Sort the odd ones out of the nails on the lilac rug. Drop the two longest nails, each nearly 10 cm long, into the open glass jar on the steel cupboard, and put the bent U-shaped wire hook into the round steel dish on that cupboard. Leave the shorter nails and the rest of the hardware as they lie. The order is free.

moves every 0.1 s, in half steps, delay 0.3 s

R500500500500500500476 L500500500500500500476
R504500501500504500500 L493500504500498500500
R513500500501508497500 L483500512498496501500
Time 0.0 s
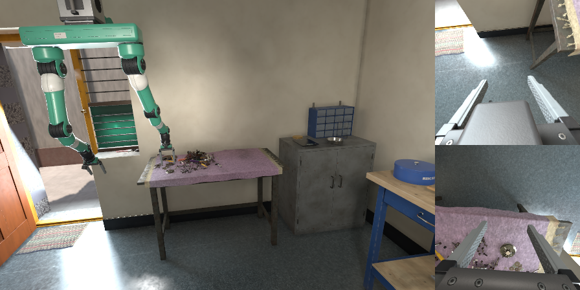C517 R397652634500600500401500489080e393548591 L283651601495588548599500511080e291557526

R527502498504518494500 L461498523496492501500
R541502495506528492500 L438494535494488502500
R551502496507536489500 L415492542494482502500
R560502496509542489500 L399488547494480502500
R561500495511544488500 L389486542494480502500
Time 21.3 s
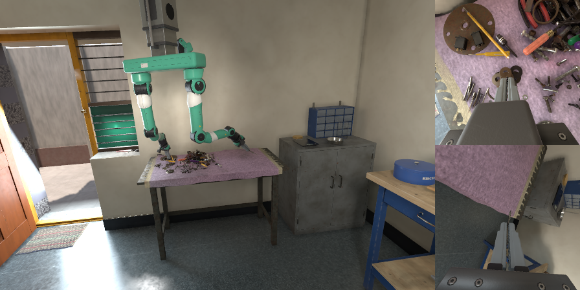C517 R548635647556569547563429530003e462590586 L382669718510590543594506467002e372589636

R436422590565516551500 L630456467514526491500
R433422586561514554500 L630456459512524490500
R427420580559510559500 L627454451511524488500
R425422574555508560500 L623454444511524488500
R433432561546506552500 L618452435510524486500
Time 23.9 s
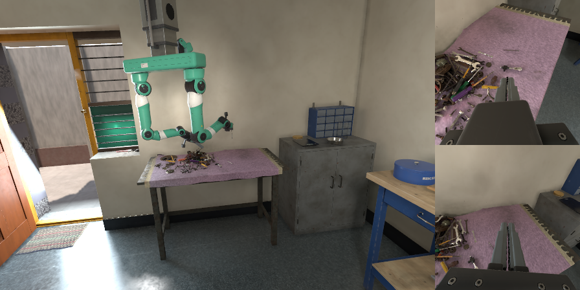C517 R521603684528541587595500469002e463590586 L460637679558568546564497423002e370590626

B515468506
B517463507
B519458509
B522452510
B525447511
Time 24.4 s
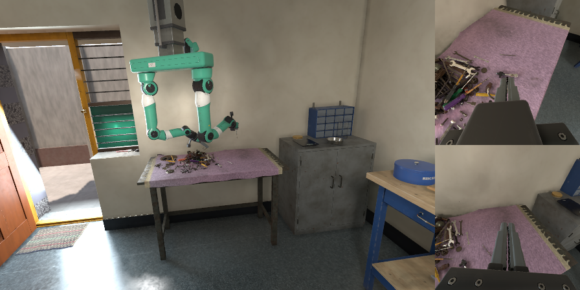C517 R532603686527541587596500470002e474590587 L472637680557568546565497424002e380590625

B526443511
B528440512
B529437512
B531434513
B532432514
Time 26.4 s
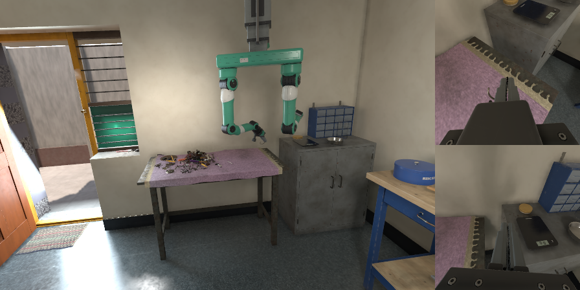C517 R655603718511541591599500488002e616590612 L596637702548568556578497437002e517590633

B510478504
B507485503
B504491502
B501496501
B501495501
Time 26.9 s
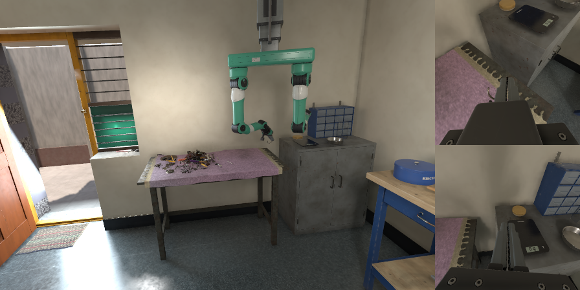C517 R667603723510541591599500489002e630590616 L609637706547568557579497438002e530590635

B502489502
B504481503
B505474504
B507468506
B508461507
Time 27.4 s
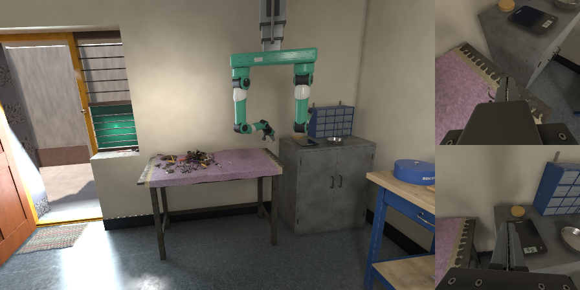C517 R671603724509541591599500490002e634590616 L613637706547568557579497439002e534590635

B509455508
B510450509
B511445510
B512440511
B513436511
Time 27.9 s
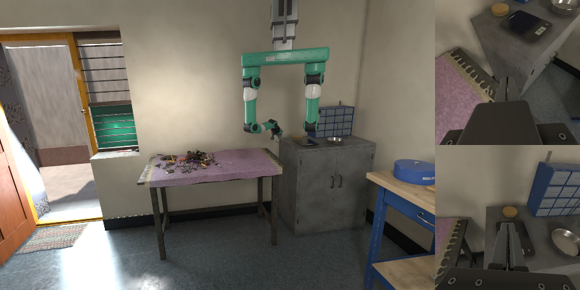C517 R690603726507541591600500493002e657590618 L632637707545568558581497441002e557590634

B514432512
B515429513
B515427513
B516426513
B516424514
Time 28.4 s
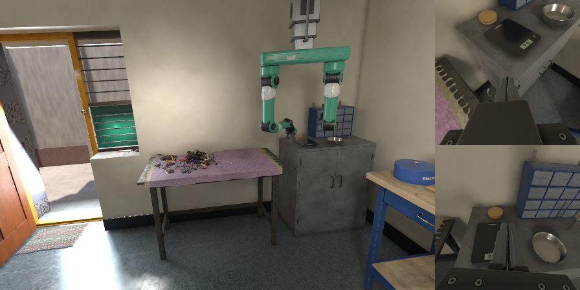C517 R716603730503541591600500496002e684590620 L659637709543568560583497444002e583590633

B516424514
B516424514
B516425513
B515426513
B514428513
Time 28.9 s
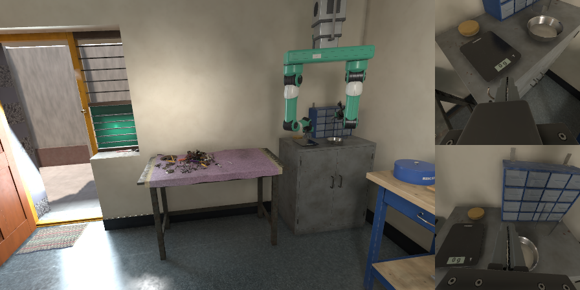C517 R754603738499541591600500502002e731590627 L698637714540568562586497448002e629590634

B514431513
B514435512
B513439511
B512444510
B510448509
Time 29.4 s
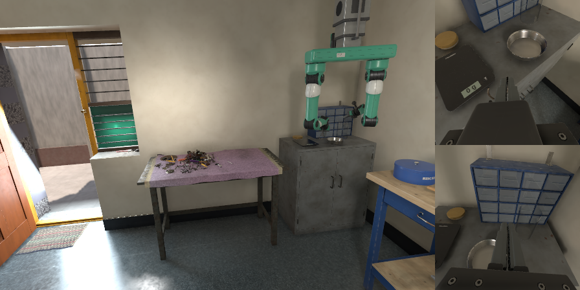C517 R782603746495541591600500506002e761590633 L728637719537568563588497452002e659590636

B509454508
B508459507
B507466506
B506472505
B504479504
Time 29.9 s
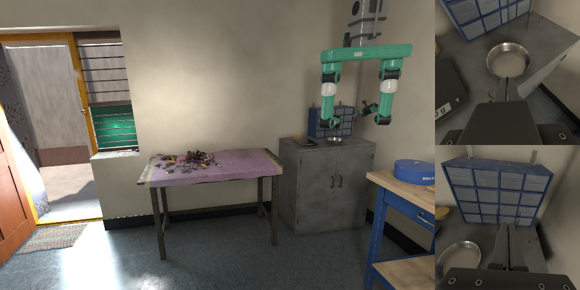C517 R808603753491541591600500509002e793590641 L754637725535568565589497455002e691590640

B503486503
B501493502
hold
hold
hold
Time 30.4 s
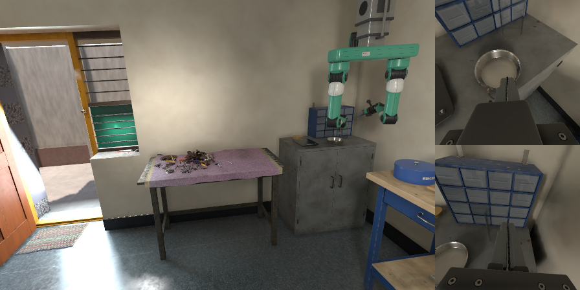C517 R816603756490541591599500511002e803590644 L763637727534568565590497456002e701590641

hold
R494496514 L504504513498500501500
R488492533500498500500 L507512529497498503500
R476484564502496499500 L516522558494496506500
R469478588502494499500 L521532579492494509500
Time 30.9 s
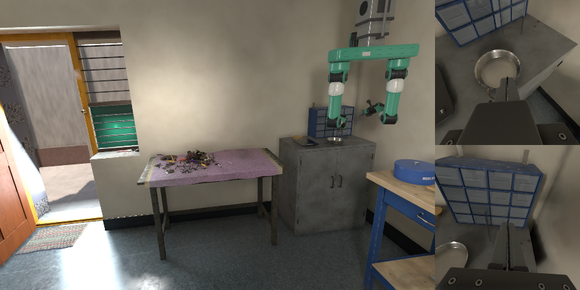C517 R815603756490541591599500511002e803590644 L762637727534568565590497456002e701590641

R459478608500492500500 L526540588488494510500
R456482617498490501500 L526550586487496511500
R455494615496490499500 L519556567482498510500
R459510608491490499500 L515562548482498510500
R466536584484494497500 L509558527485498507500
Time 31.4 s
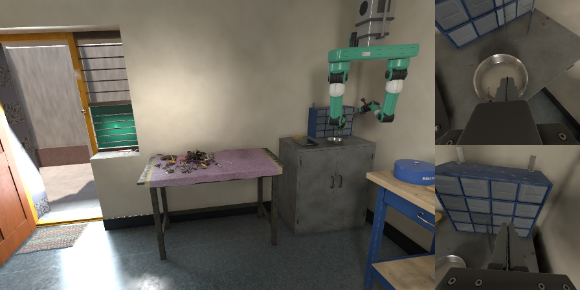C517 R810599772487540591599500514002e806589655 L766643740528573562591499459002e710589652

R478558562478496497500 L507550515489500506500
R488580535473498494500 L502534506
R494594521468498493500 L501522502496500501500
R497602511466500492500
R499604509464500493500
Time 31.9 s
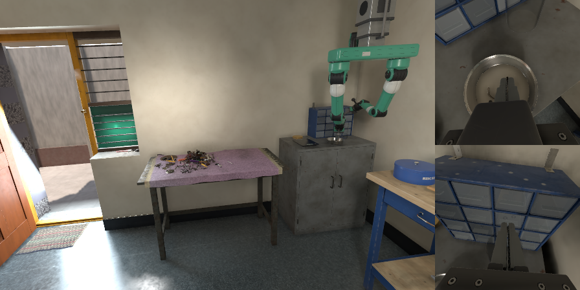C517 R802607792483551584598500520002e807581679 L769655749523581554592500460002e722583669

R499600509466500492500
R499592509468500493500
R498574507473500496500
R499554504480500496500
R500530500
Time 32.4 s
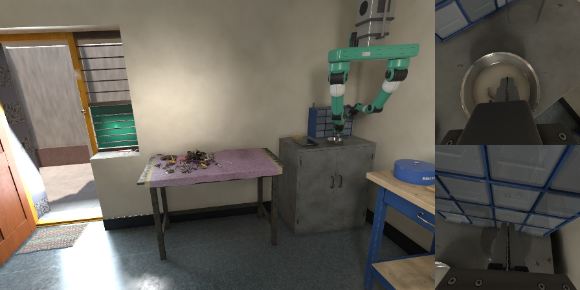C517 R802626794486569571598500520002e807576689 L769657749523581554592500461002e723583670

hold
hold
hold
hold
R500500500500500500510 L500500500500500500510
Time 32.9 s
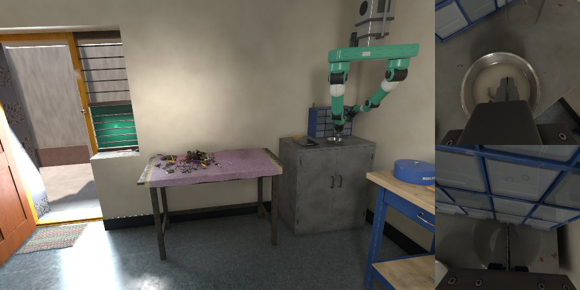C517 R802635795487577563598500520002e806568699 L769657749523581554592500460002e722583670

hold
hold
hold
R500494500 L499496498500500500509
R501486497503500501500 L497488499502500499500
R501470491507502502500 L496470495506500498511
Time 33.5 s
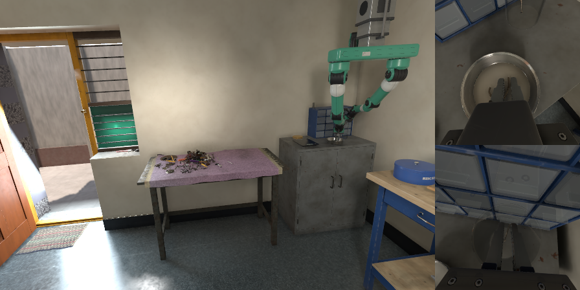C517 R802635795487577563598500520012e806568699 L769657749523581554592500460012e722583670

R503452484512502505500 L491446490511502494500
R503432476520502504518 L476430485515500493500
R507418468527500506500 L454426487517496493500
R507412456533500506540 L424440499515488493500
R511412444540500508540 L395464515509480495500
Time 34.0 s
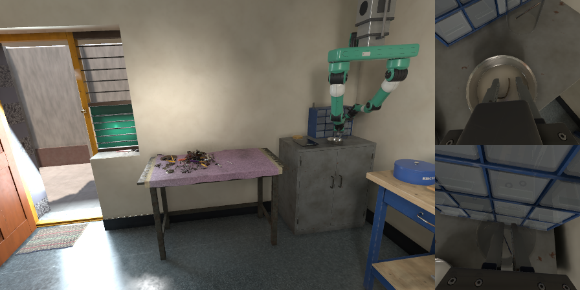C517 R802628793487572568598500519012e806574691 L768649748525578558592500460032e718586664

R513420429542500507539 L372486526506474498500
R517432415540500508500 L356500529501470502500
R518448400532502507500 L350508525499466503500
R519466389523504505500 L346512518499464503500
R520482378514506504500 L345514508498464501500
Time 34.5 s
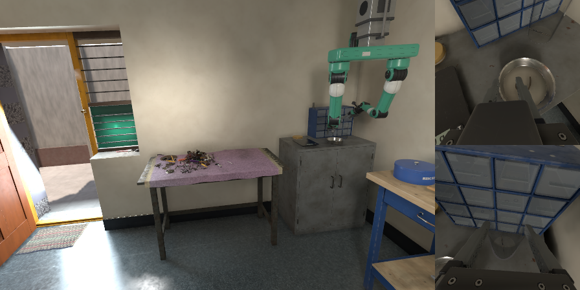C517 R804610780483551584598500519080e807586668 L747641750519573566596499472032e709589655

R521494374507508502500 L343514500498464501500
R521500374504508501500 L343512489498464501500
R518502379502508499500 L345512480499462503500
R515502395502508499500 L345512470497462503500
R512502419 L347512461496460501500
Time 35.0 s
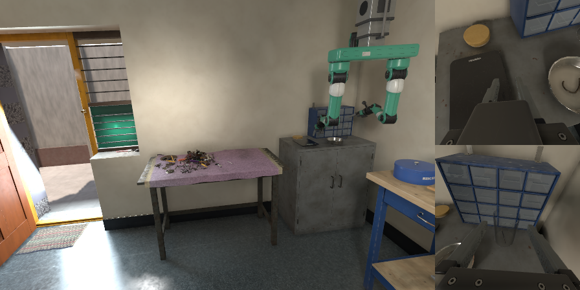C517 R808606755486542590599501515080e802590641 L714644752503574567600499497032e704589651

R509502449 L350510451496460501500
R505502475500502500500 L354510444498460501500
L359510432498460501500
L362510424498460501500
L372510415498460501500
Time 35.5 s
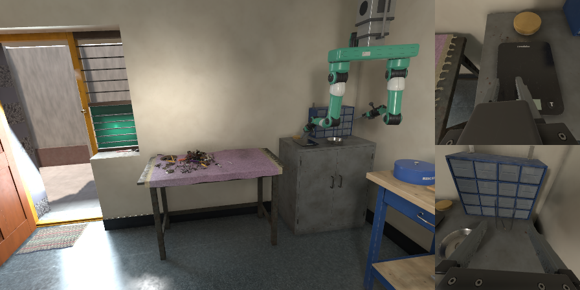C517 R811606739489541591599500512080e796587626 L682646744485576564597499524032e703590646

L382510414498460501500
L401508420498466501500
L425506438498472501500
L453504458498482501500
L476504478
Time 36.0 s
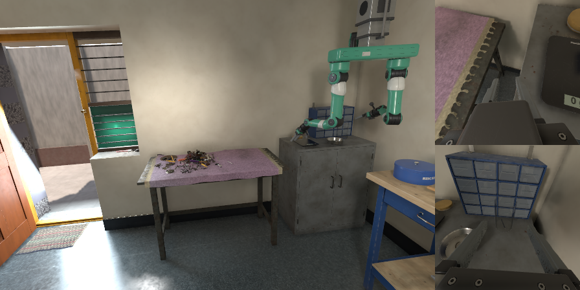C517 R811606739490541591599500511080e796587626 L658648729470576557588499548032e705590641

hold
hold
hold
hold
B500502500
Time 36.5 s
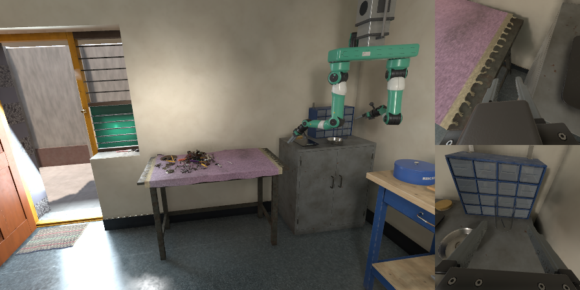C517 R811606739490541591599500511080e796587626 L650648722464577553583500556032e706590640

B499507499
B498515499
L497498499 B497523498
B496531498
B495539497
B494546496
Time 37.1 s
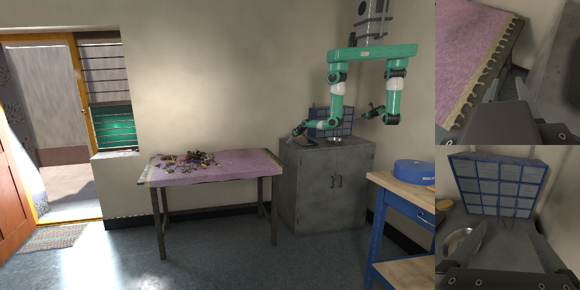C517 R807606738490541591599500511080e793587626 L647648722464577553583500556032e703590639

B493552496
B493557495
B492562495
B492567495
B491570495
